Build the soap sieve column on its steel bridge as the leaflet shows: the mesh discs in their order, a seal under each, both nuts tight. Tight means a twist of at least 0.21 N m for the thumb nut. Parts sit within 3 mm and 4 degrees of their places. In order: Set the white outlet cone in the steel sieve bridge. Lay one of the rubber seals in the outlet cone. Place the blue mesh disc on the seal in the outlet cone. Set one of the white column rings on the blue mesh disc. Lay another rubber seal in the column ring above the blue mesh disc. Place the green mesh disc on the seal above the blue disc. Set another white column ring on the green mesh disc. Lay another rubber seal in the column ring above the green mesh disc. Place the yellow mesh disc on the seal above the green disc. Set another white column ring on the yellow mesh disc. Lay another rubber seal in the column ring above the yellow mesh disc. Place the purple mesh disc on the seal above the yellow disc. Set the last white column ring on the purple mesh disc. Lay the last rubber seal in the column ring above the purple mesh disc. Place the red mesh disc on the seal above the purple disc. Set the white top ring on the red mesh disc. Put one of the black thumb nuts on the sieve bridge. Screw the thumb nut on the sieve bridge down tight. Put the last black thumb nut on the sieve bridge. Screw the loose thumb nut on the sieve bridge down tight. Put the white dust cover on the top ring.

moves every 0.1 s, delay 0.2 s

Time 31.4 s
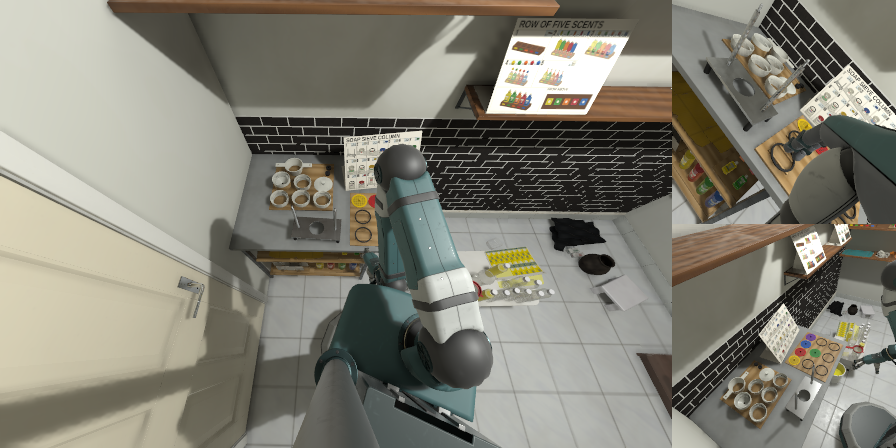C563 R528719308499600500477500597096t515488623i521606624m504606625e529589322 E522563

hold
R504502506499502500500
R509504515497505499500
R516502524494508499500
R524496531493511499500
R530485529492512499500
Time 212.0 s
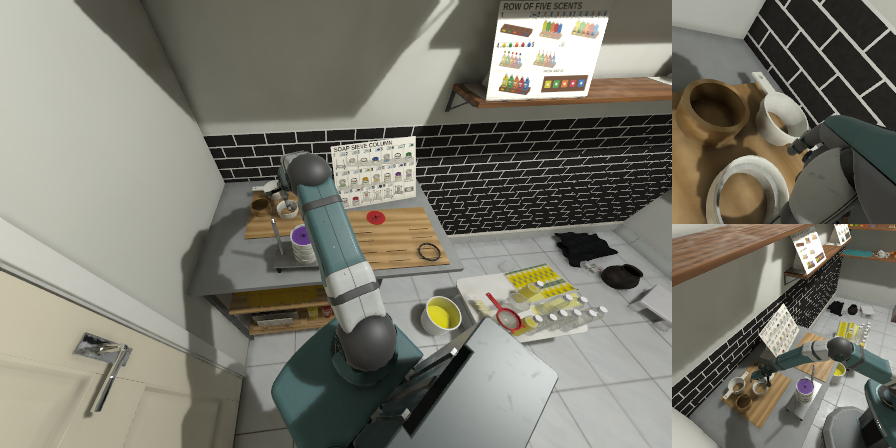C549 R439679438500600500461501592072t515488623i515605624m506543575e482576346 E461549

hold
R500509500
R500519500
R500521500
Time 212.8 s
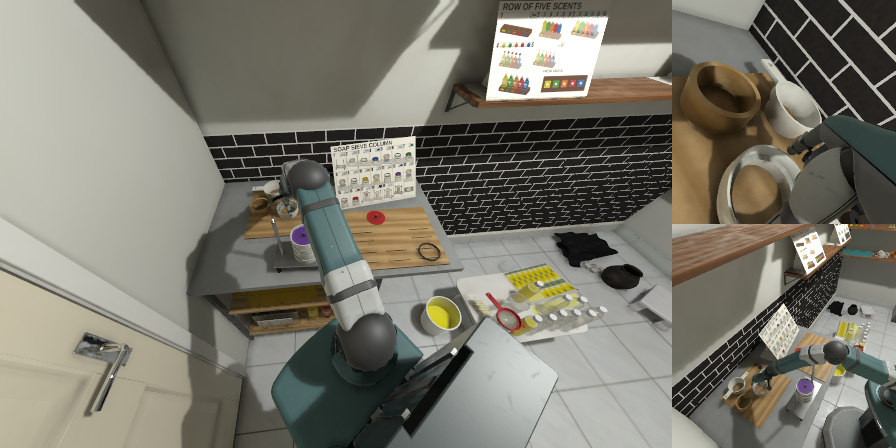C549 R439688439500600500461500592072t515488623i515606624m506543575e481582349 E461549

hold
Rt500505502i500495502
Rt500512502i500489502
Rt500505501i500491501
Ri500497501m500500499
Rt500511503i500494502m500500497
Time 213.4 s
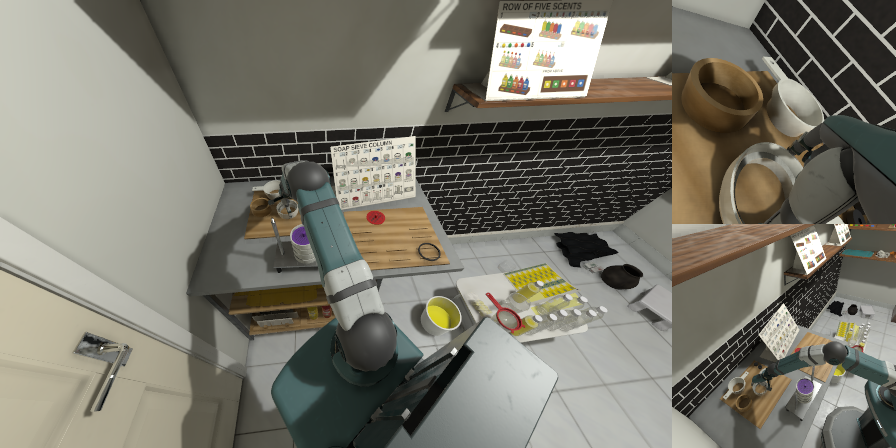C549 R439688439500600500461500592070t515489623i515603625m506543575e481582349 E461549

Rt500515504i500489503
Rm500500497
Rt500517505i500484504m500500497
Rm500500497
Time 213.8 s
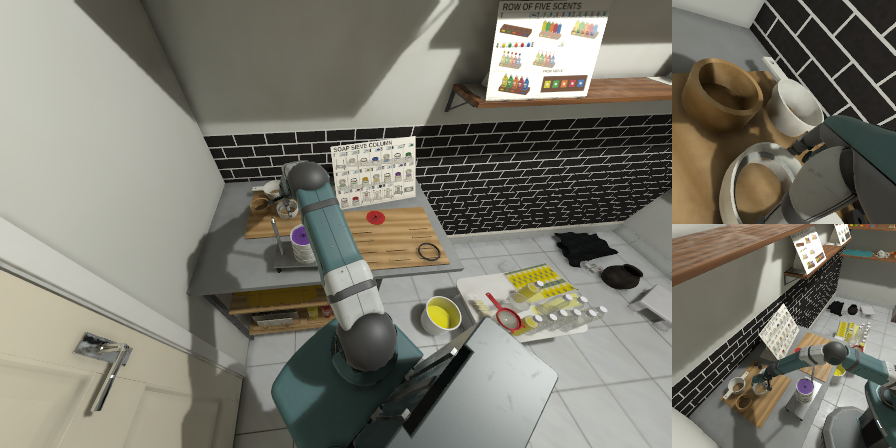C549 R439688439500600500461500592069t515490623i515603624m506543572e481582349 E461549

Rm500500497
Rm500500497
hold
R500500500m500500497
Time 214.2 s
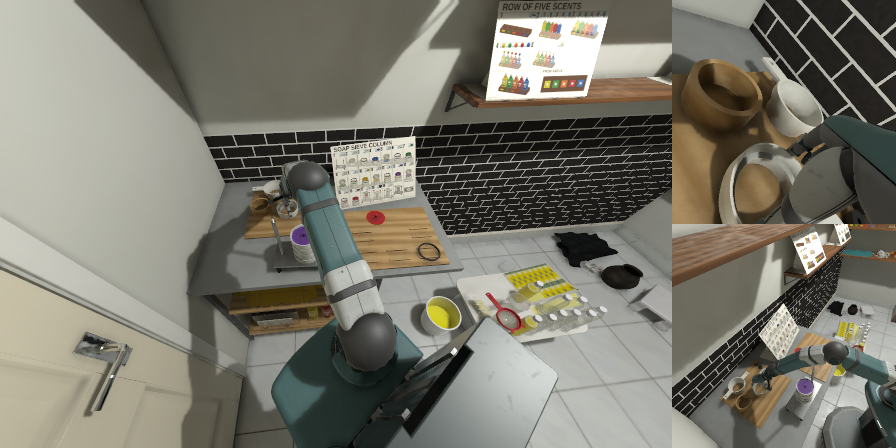C549 R439688439500600500461500592068t515490624i515602625m506544568e481582349 E461549

R500497500
R500491500m500500497
R501483498
R504474491
R507467484t500518504m500501499
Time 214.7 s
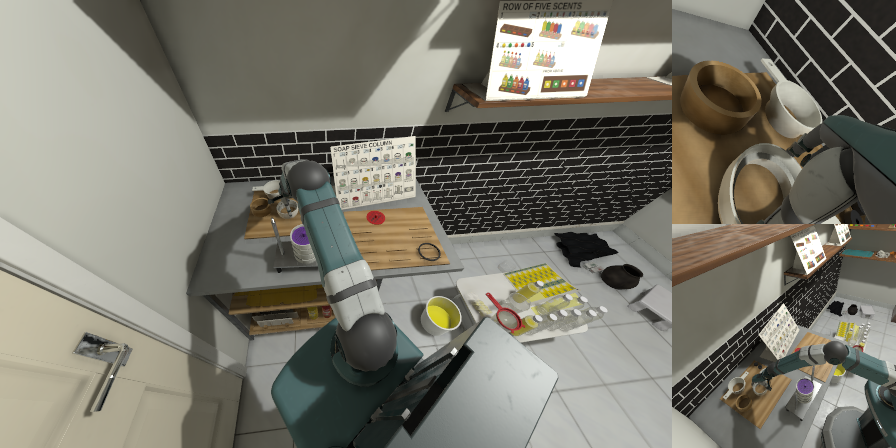C549 R439686439500600500461500592068t515490623i515602625m506544565e481581348 E461549

R511465474
R515465467
R517465463
R517466462
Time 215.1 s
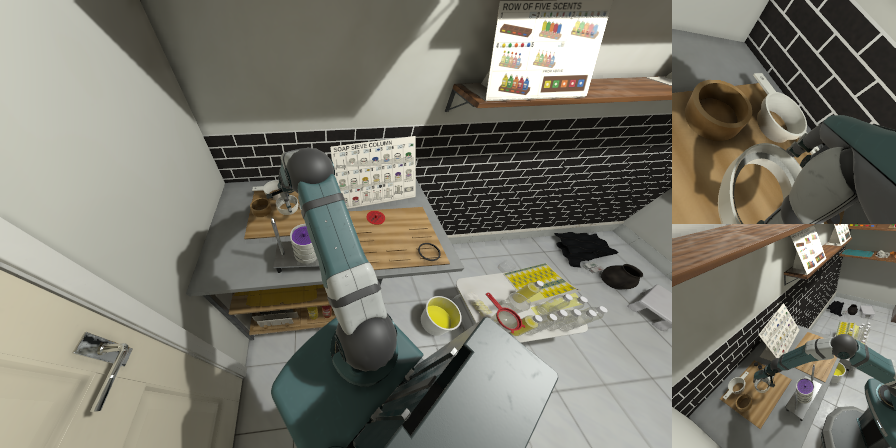C549 R442674432500600501461499592068t515490624i515602625m506544563e484568342 E461549

R517467462
R517467461
R517467461498501500500
R518468461
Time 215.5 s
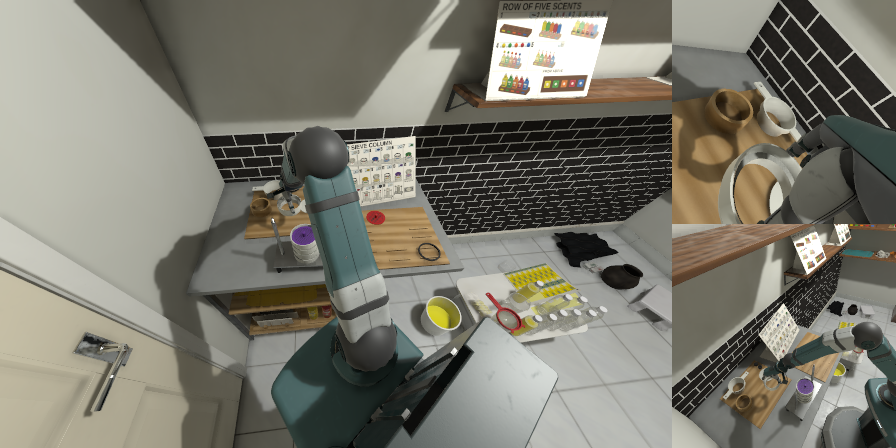C549 R449659416500600501461499592068t515490624i515602625m506545563e490551327 E461549

R518470460
R519473458
R520477456
R520482455
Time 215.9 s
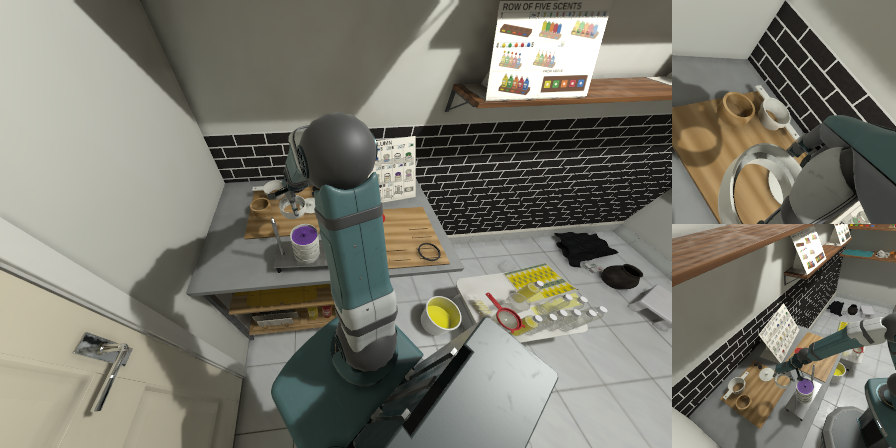C549 R456645399499600500462499593068t515490624i515602625m506545563e498539309 E461549

R519489458
R517496464499500500500
R512504476
R506510487
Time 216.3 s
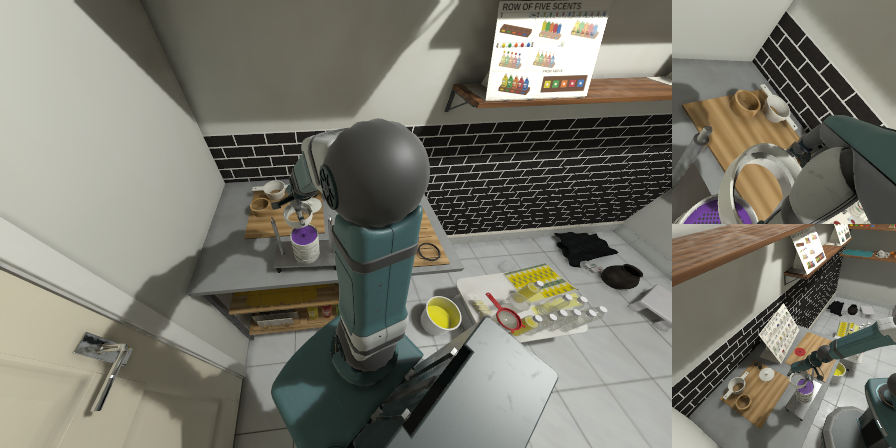C549 R465638380500600501462499593068t515490624i515602625m506545563e506533289 E461549

R502508495499500500500
hold
hold
hold
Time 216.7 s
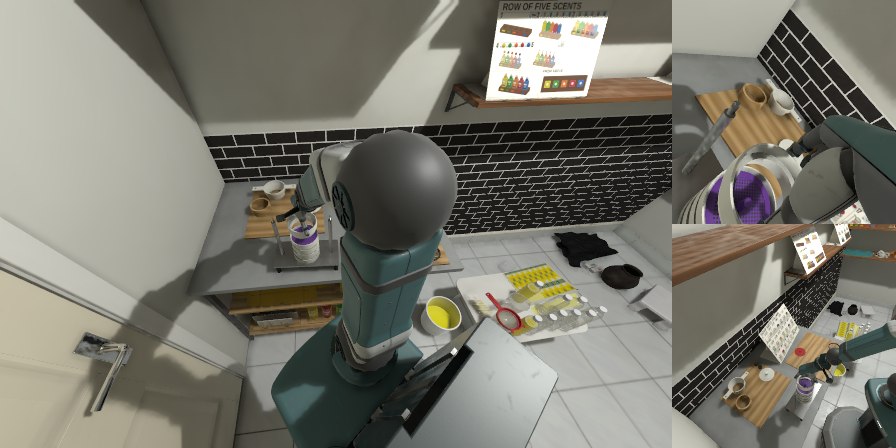C549 R468640373500600500463500593068t515490624i515602625m506545563e509533283 E461549

R500505500501499499500
R500509500502497499500
R500513500502498499500
R500514500
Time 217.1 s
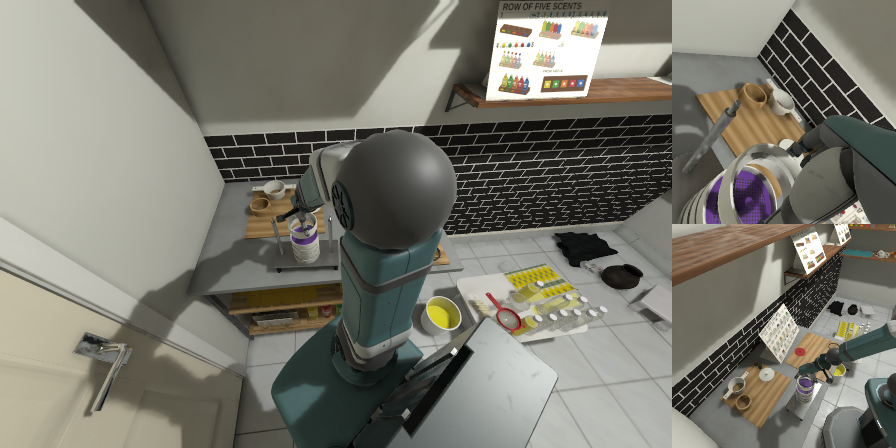C549 R468641373500600500462500592068t515490624i515602625m506545563e508533284 E461549

R500511500
R500508500
R500506500
R500504500
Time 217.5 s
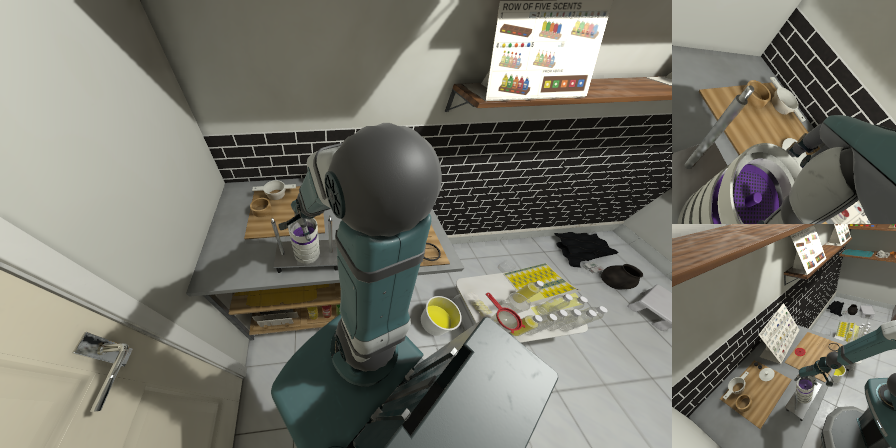C549 R468646373501600502460499592068t515490624i515602625m506545563e507533288 E461549

R500503500
R500503500
R500503500
R500503500
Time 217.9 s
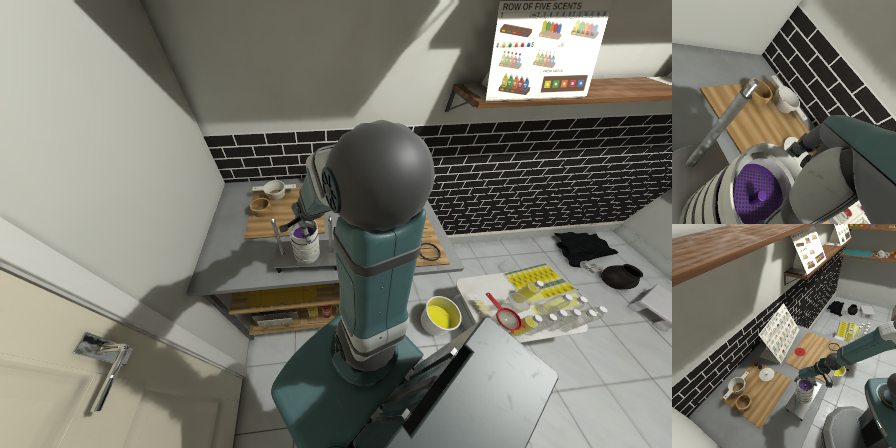C549 R468648373501600502460499592068t515490624i515602625m506545563e506533290 E461549

R500502500
hold
Rt501518504i500486503
hold
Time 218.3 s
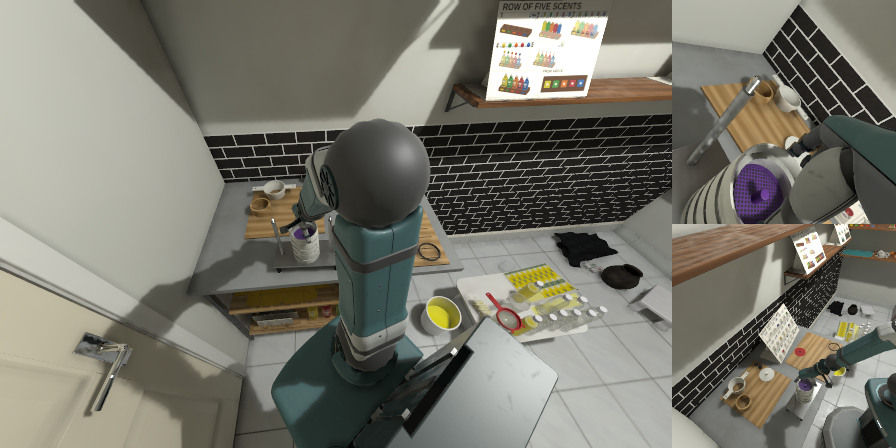C549 R468650373501600502460499592068t515490624i515602625m506545563e506534291 E461549

Rt501514503i500490502
Rt500505501i500497501
Rt500499500i500502500
Rt500498499i500504499
Rt500498499
R500500500
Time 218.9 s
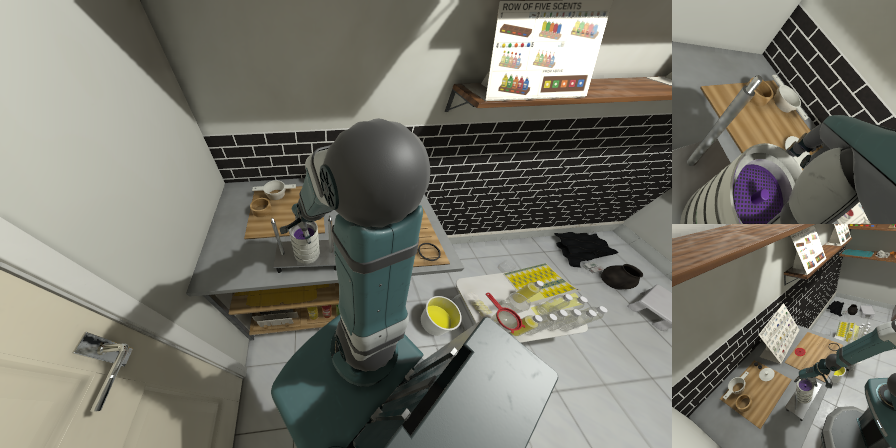C549 R468650373501600502460499592071t515488623i515603625m506545563e506534291 E461549

Rt500499500m500500502
Rm500499506
Rt500501501m500498507
Rm500499507
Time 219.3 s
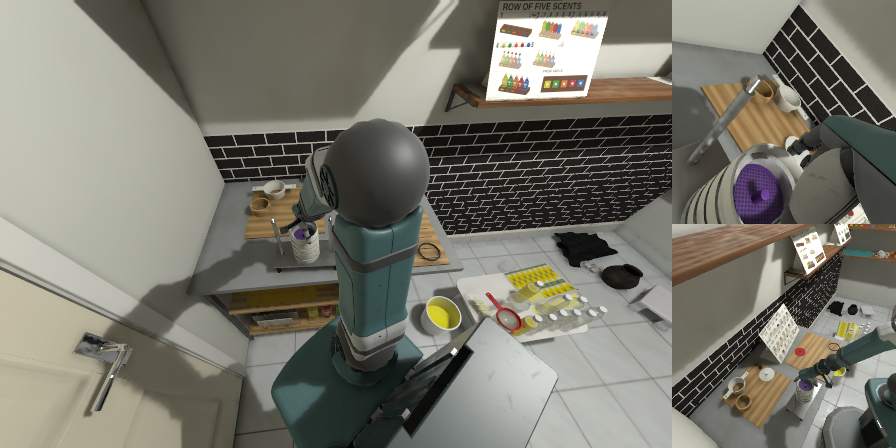C549 R468650373501600502460499592074t515486622i515605624m506545563e506534291 E461549

R500498500m500500505
R500491500m500501504
R500483500
R500480500
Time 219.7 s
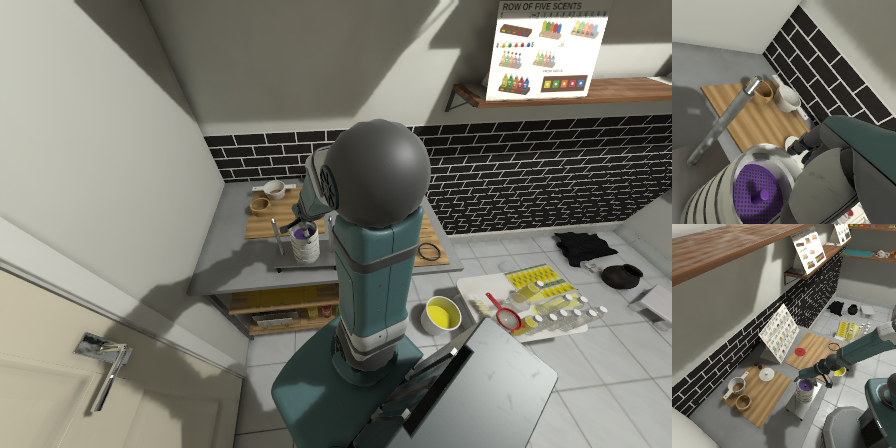C549 R468649373501600502460499592072t515487623i515605624m506543572e506534290 E461549

R500482500
R500489500
hold
hold
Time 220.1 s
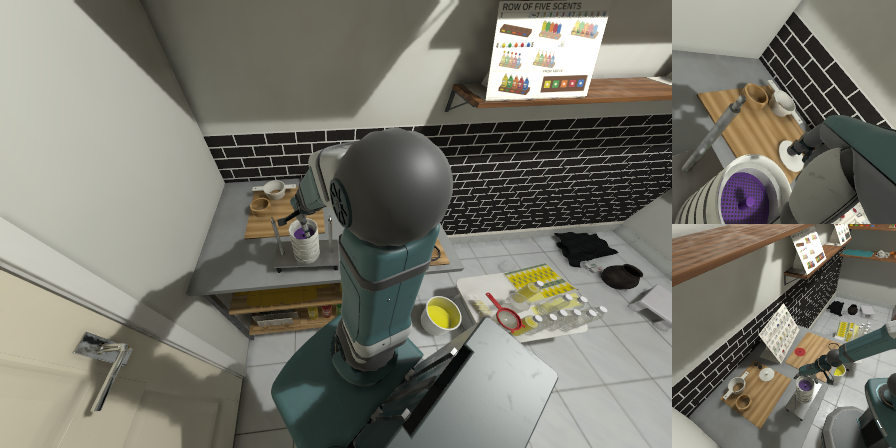C549 R468641373501600502460498592072t515487623i515605624m506544574e508533285 E461549

hold
R504490500500501500500t500516501i500489501
R511481501500503500500t500517500
R525479502499508501500t500515498i500487500
R538483503498513501500t500510493i500487490
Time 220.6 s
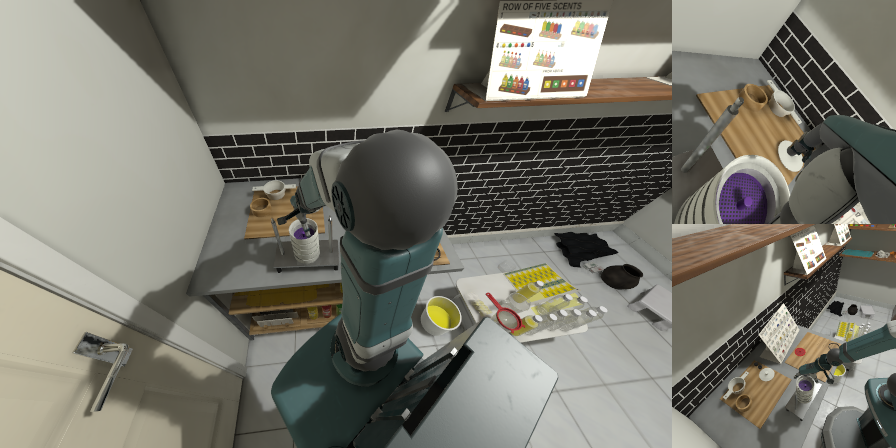C549 R469640373501600502461499592068t515490624i515603625m506544574e509533282 E461549

R547489503498515501500t500511486i500486485
R551494503499517501500t500510485i501488484
R553502504499518502500t501511489i501491491
R553509505499518502500t501512494i501490496
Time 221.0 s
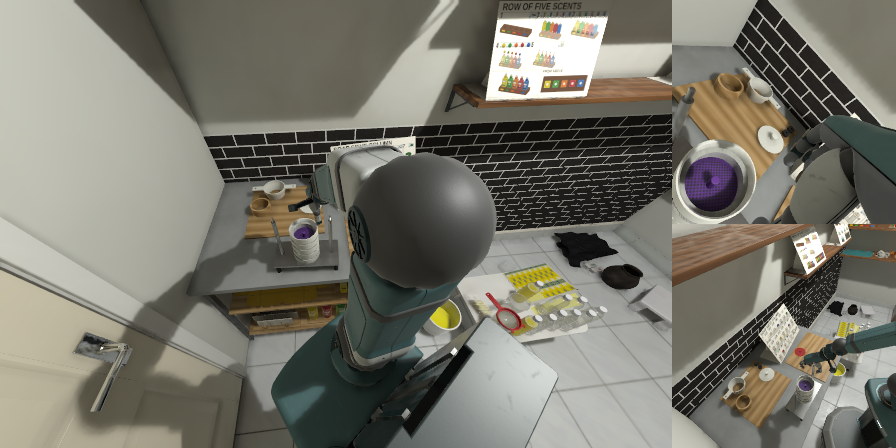C549 R482632374499600500476500597038t516510618i515582617m506544574e512533274 E461549

R553516505498518502500i501491499
R554521504498518502500t501510499i501489499
R554523504499518501500i501495500
R554524504500517501500i501495500
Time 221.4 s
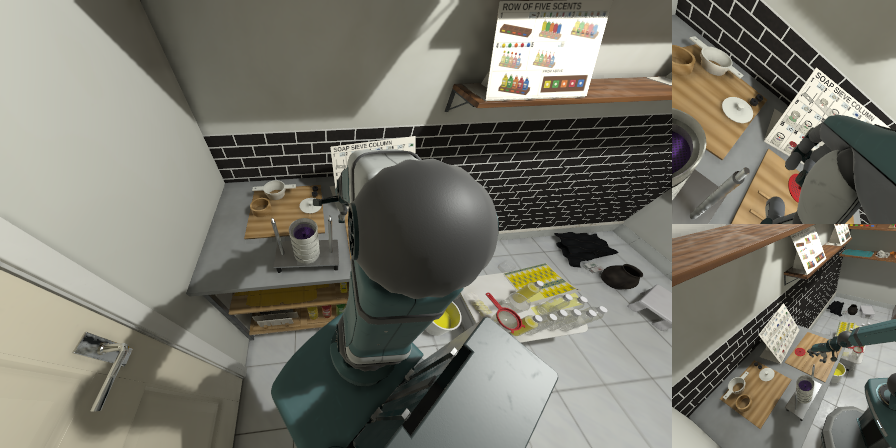C549 R503635375495600499503501600019t517523606i517570608m506544574e511533274 E461549

R554525503500517501500t500501500i500500501
R555525503500518502500t499496500i500497499
R555524503500517502500t500499500i500499500
R555524503500516502500i500497499
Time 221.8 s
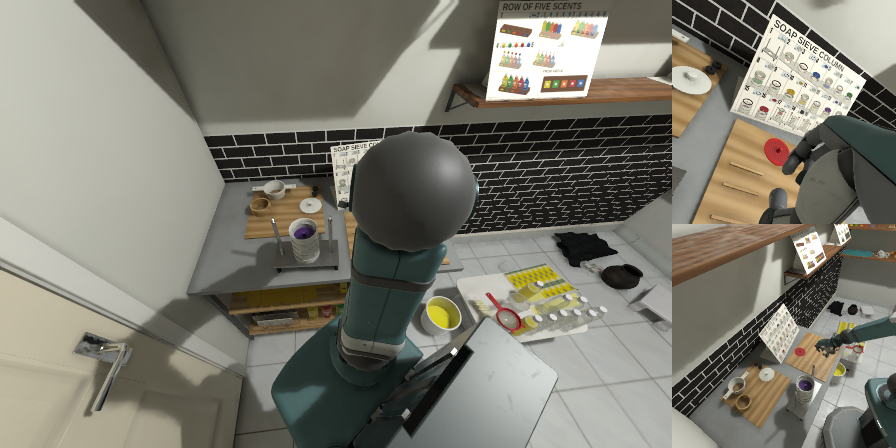C549 R524645377492600499528503596009t517530606i518564608m506544574e512533285 E461549

R555525502500516502500t501504499i501496499m500500498
R555524502500516502500t500501500i500499500m500500501
R554524502500515502500t500503499i500497499m500500499
R554524502500514501500t500501501i499502501m500500501
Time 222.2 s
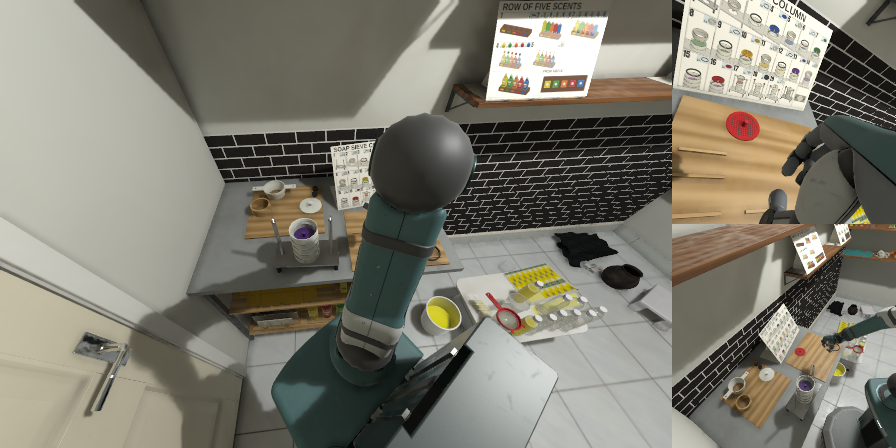C549 R546655379488599501551505586009t517529606i518562607m506544573e519535298 E461549

R554524502501514501500m500500501
R553524501501513502500
R553525501501513502500i500501500
R552525502501512501500
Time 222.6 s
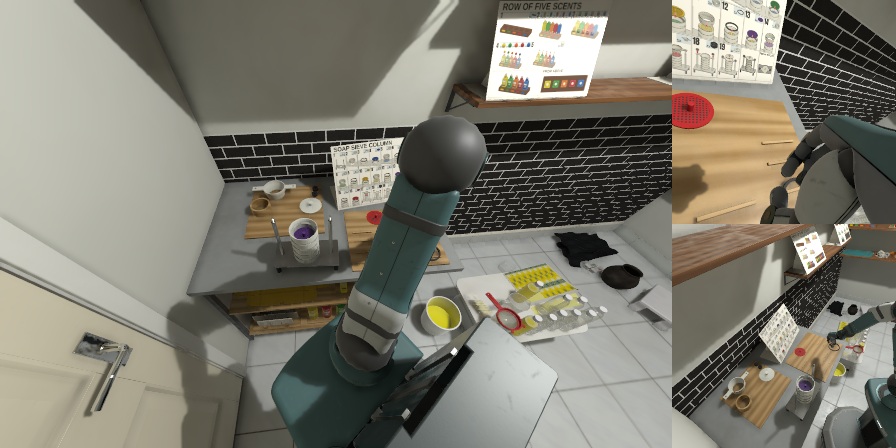C549 R567665381485599504568507573007t517531606i518562608m506544574e531541310 E461549

R552525502501511501500
R550526501501511502500
R544527500501510501500
R535527500501507501500
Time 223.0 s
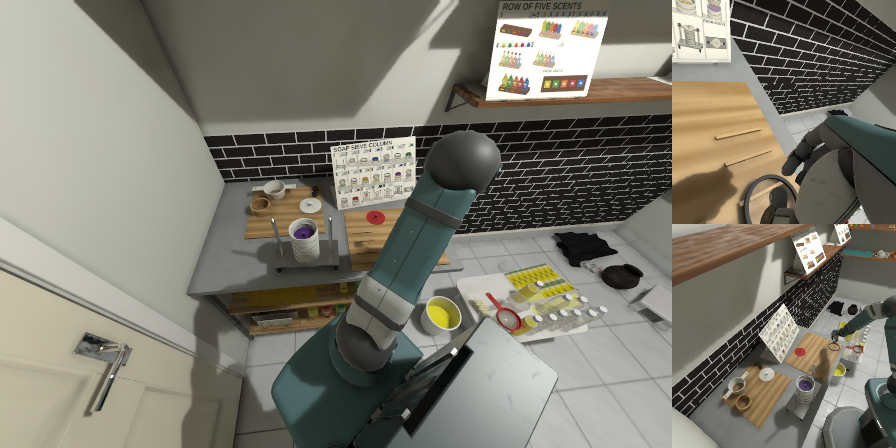C549 R588676383483598508580509560007t517531607i518563608m506544574e544551318 E461549

R523524500501504500500
R513520499501502500500
R505512499
hold
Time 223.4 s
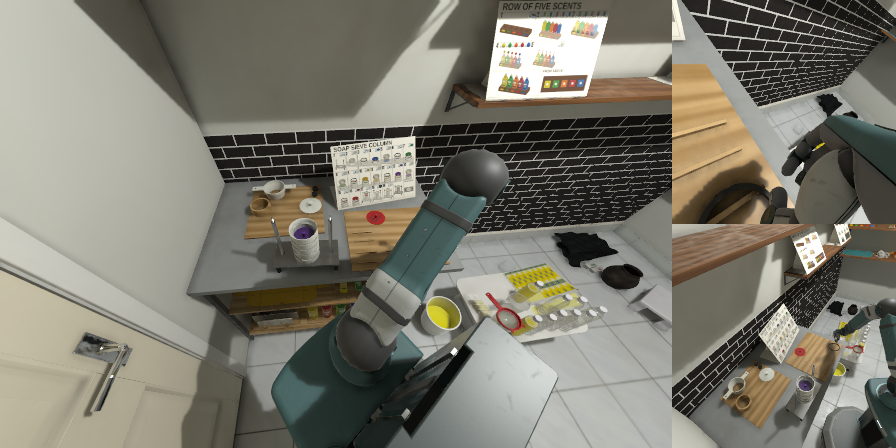C549 R603687383482598510586511550007t517531607i518563608m506544574e555561323 E461549

R500500499500500500500
hold
hold
R500510499
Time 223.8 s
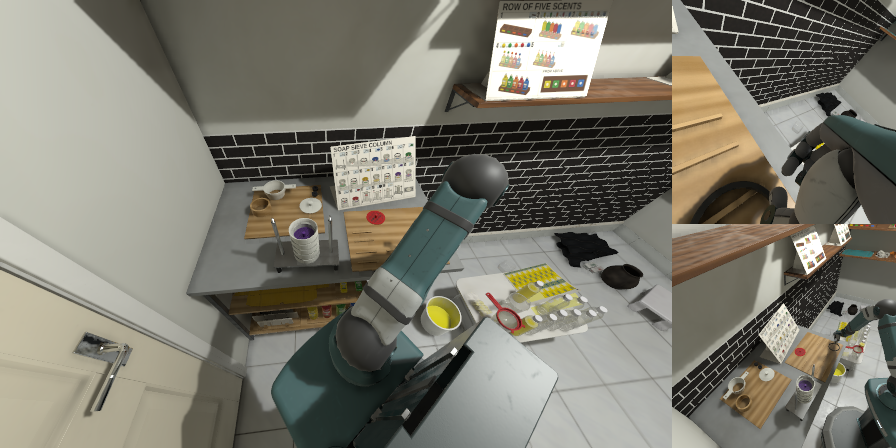C549 R604690383482598511586511550007t517531607i518563608m506544574e556563325 E461549

R500519499
R500521500
R500517500
R500510500
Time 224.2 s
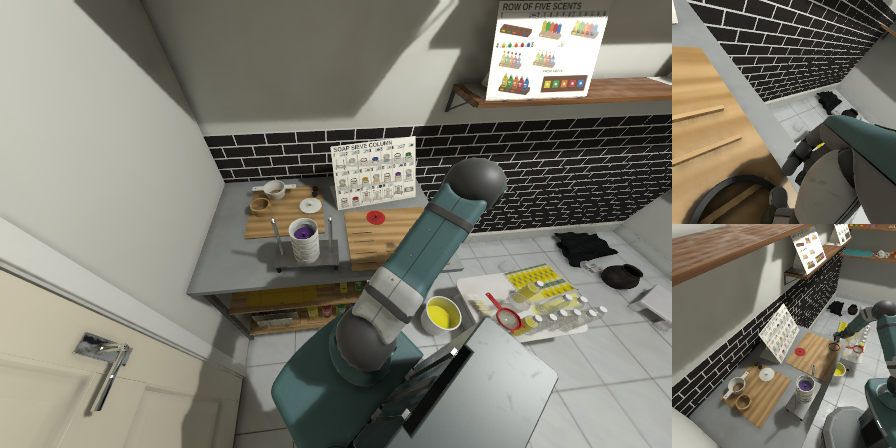C549 R604695383482598510586511550007t517531607i518563608m506544574e558565326 E461549

hold
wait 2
Rt500505500i500495500
hold
hold
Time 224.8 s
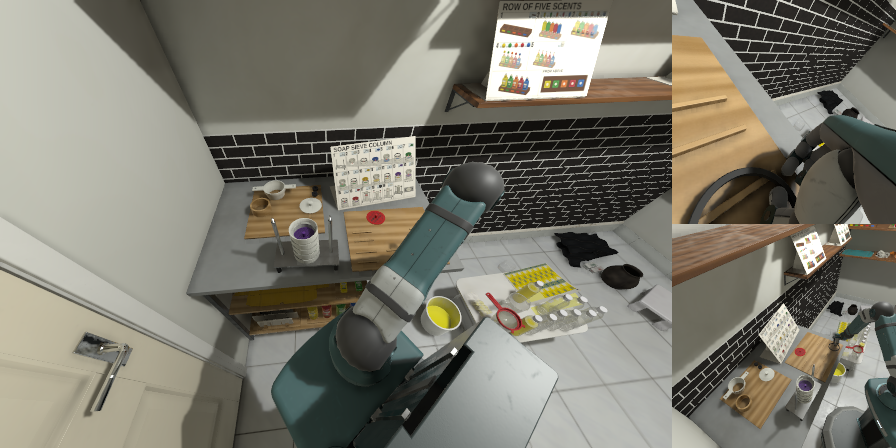C549 R604699383482598511586511550007t517531607i518563608m506544574e560569328 E461549

Ri500495500
Ri500495500
Rt500498500i501495500
Rt500496499i501495499
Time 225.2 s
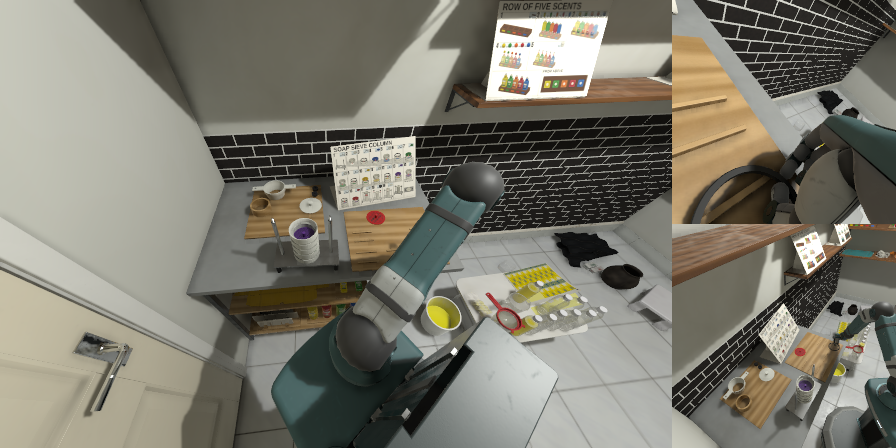C549 R604699383482598511586511550000t517536607i518558608m506544574e559569328 E461549

Rt501501498i501498498m500500499
Rt501506497i501497497m500500497
Rt501509496i501496497
Rm500500497
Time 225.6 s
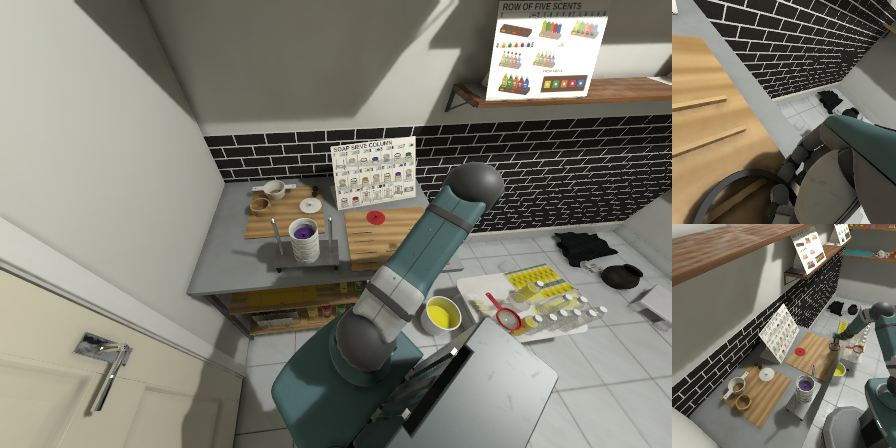C549 R604699383482598511586511550000t517533606i519553608m506543574e559569328 E461549

Rt501506498i501494498m500500497
Rm500500497
Ri500494497m500500497
Rt501507497i500493496m500500497
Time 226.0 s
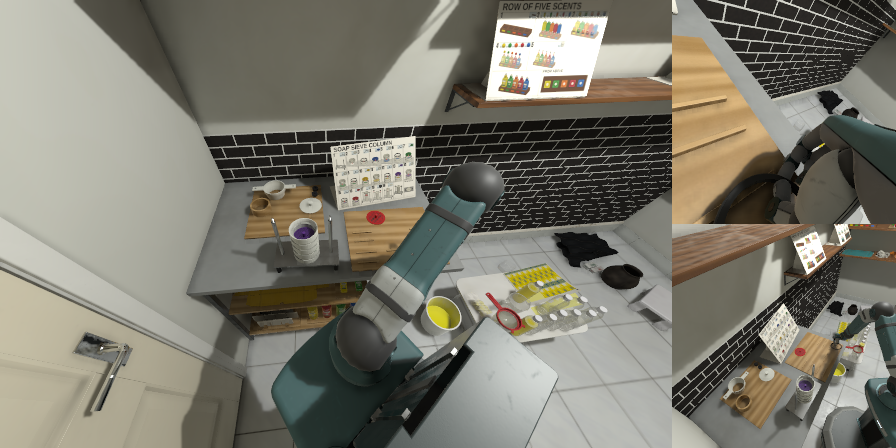C549 R604699383482598511586511550000t518538605i520553607m506544571e559569328 E461549

R499494500m500500497
R498483500
R490474500500499500500m500500497
R478468499500497500500
